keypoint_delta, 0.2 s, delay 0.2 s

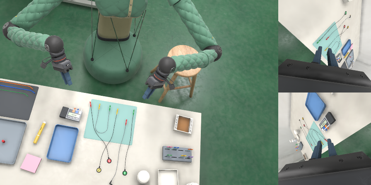R -172 1314 629, 32 74 -59, -63 63 45, 20. L 240 1326 580, -38 76 -53, -67 -62 -41, 19. Camera 1465, 14 90 41, 99 -15 0

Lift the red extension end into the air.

R541516475491522519475509507 L464513466516521513530508501
